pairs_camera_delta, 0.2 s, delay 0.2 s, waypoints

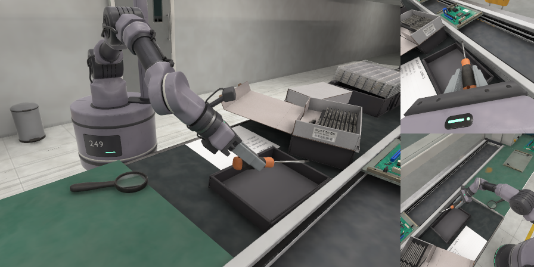R 132 65 630, 73 56 39, 20 37 -91, 32. Camera 436, 1 -92 -40

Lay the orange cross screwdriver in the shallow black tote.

position x=+65 y=+27 z=+52 rotation rx=+0.6 ry=-4.8 rz=-2.0 grip=-32
